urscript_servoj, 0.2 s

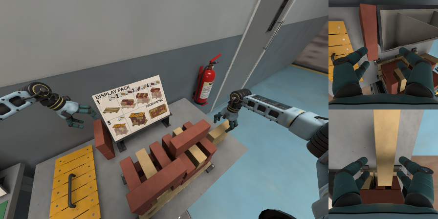R joints 76 59 -90 76 -94 77 -13, 522 -396 232, 0 0 -100, -87 -50 0, 66, tips 18 -41 131, 19 41 131, -19 41 131, -19 -41 131. L joints 94 68 -101 80 -68 71 -59, 534 375 329, 15 -35 -93, 38 -84 38, 66, tips 18 41 131, 19 -41 131, -19 -41 131, -19 41 131. Torso joints 757. Base. Camera 135 -6 779, 70 -5 -71, -7 -100 0
servoj([1.3325, 1.0357, -1.5785, 1.3286, -1.6367, 1.3352, -0.2229]) # right
rq_move(105) # right
set_thumb([0.018, -0.041, 0.131]) # right
set_index([0.019, 0.041, 0.131]) # right
set_middle([-0.019, 0.041, 0.131]) # right
set_ring([-0.019, -0.041, 0.131]) # right
servoj([1.6453, 1.1948, -1.7647, 1.3884, -1.1850, 1.2460, -1.0328]) # left
rq_move(105) # left
set_thumb([0.018, 0.041, 0.131]) # left
set_index([0.019, -0.041, 0.131]) # left
set_middle([-0.019, -0.041, 0.131]) # left
set_ring([-0.019, 0.041, 0.131]) # left
set_torso([0.757])
set_base([0.000, 0.000, 0.0000])

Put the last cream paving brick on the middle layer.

servoj([1.3326, 1.0350, -1.5784, 1.3271, -1.6361, 1.3357, -0.2238]) # right
rq_move(104) # right
set_index([0.019, 0.042, 0.131]) # right
set_ring([-0.019, -0.042, 0.131]) # right
servoj([1.5602, 1.1624, -1.8415, 1.3533, -1.1586, 1.0958, -1.0937]) # left
rq_move(103) # left
set_middle([-0.019, -0.042, 0.131]) # left
set_ring([-0.019, 0.042, 0.131]) # left
set_base([0.000, 0.000, -0.0007])
